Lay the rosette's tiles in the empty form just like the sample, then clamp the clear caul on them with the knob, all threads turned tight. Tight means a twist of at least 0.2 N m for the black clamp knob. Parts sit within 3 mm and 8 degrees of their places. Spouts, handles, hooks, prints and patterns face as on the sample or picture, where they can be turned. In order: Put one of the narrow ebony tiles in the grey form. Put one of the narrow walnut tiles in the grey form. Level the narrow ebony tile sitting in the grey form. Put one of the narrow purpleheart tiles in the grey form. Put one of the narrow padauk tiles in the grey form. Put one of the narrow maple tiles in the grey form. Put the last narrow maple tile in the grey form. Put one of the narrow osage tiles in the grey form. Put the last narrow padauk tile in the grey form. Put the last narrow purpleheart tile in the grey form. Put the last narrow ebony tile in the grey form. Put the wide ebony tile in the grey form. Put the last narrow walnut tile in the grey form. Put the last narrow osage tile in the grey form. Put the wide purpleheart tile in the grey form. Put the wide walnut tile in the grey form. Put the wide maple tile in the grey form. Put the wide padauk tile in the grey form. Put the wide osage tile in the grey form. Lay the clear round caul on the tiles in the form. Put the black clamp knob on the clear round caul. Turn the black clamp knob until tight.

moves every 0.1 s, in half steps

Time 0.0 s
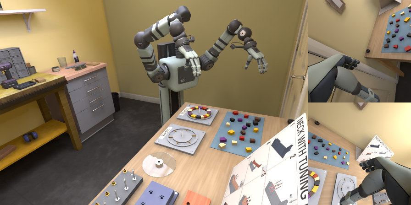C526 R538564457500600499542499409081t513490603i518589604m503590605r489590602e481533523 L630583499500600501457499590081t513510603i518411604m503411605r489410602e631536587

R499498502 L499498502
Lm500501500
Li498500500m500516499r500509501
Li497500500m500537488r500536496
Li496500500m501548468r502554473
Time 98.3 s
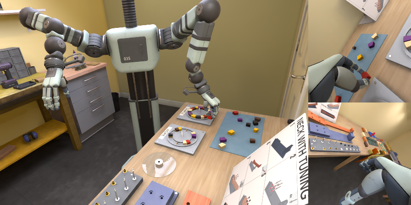C526 R412564402500600500500500400081t513490603i518589604m503590605r489590602e368494475 L559618447499600500431499572006t513475604i513449605m505462553r492465548e549504453

L391498479500506500500
L393498478500506500500
L395500478497508501500
L396504477497508501500
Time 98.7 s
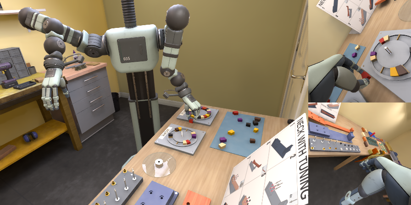C526 R412564402500600500500500400081t513490603i518589604m503590605r489590602e368494475 L533618441499600500435500576007t513475604i513449605m505462553r492465547e520507447

L398508477499506502500
L413508481500504500500
L441508487500504500500
L466506494
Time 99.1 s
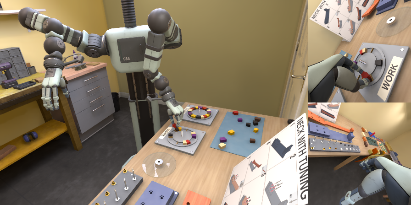C526 R412564402500600500500500400081t513490603i518589604m503590605r489590602e368494475 L515620436499600499438500579007t513475604i513449605m505462553r492465547e505508448

hold
hold
L504500501
hold
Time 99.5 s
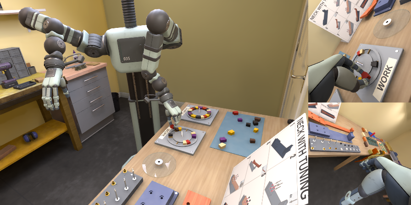C526 R412564402500600500500500400081t513490603i518589604m503590605r489590602e368494475 L513620436499600499438500579007t513475604i513449605m505462553r492465547e504509448

L502504501504502501500
L503514497509506503500
L506520496514506507500
L508518496516504510500
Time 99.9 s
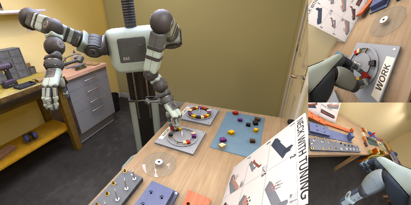C526 R412564402500600499500499400081t513490603i518589604m503590605r489590602e368494475 L513623435497600506441493580007t513475604i513449605m505462553r492465547e510509447

L510512497510502508500
L508504496
L504502500496500499500
L500504504488500491500
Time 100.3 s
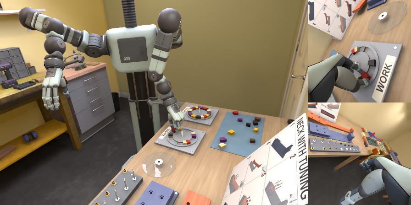C526 R412564402500600500500500400081t513490603i518589604m503590605r489590602e368494475 L515624434494599509442489580007t513475604i513449605m505462553r492465547e515509446

L499504508485500488500
L499504508486500491500
L500502506491500495500
hold
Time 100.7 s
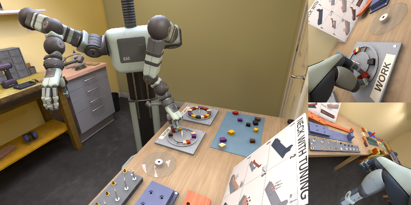C526 R411564402500600500500500400081t513490603i518589604m503590605r489590602e368494475 L514625435501600500441500581006t513474604i513448605m505462553r492465547e505514447

L503500503
hold
hold
hold
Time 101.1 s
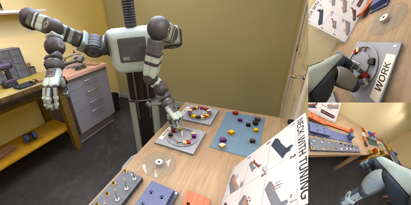C526 R412564402500600500500500400081t513490603i518589604m503590605r489590602e368494475 L514625435501600500441500581007t513474604i513448605m505462553r492465547e505514447

hold
L506500502
hold
hold
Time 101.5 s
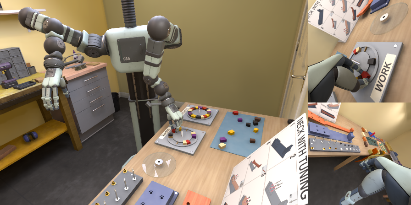C526 R412564402500600500500500400081t513490603i518589604m503590605r489590602e368494475 L515625435501600500442500581007t513474604i513448605m505462552r492465547e505514446

hold
Lt501493498i501506498
Lt499500500i500500501
Lt500501500i500499500
